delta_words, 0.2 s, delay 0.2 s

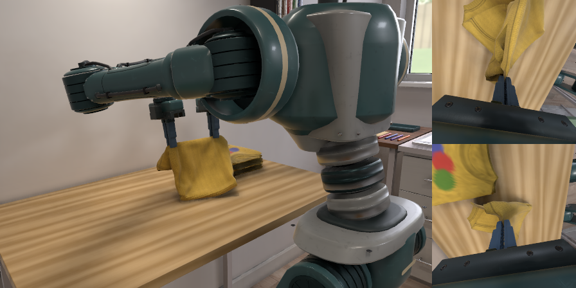R -10 222 1059, 6 99 -14, 66 -14 -74, 4. L -132 222 948, 12 99 -7, 66 -13 -74, 2. Base. Camera 1186, -1 23 97, 100 2 0

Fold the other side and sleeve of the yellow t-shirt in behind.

R left 29 down 14 away 30 tipaway 3 tipleft 2 open 1 L left 23 down 13 away 25 tipaway 2 tipleft 2 open 1 B500500500
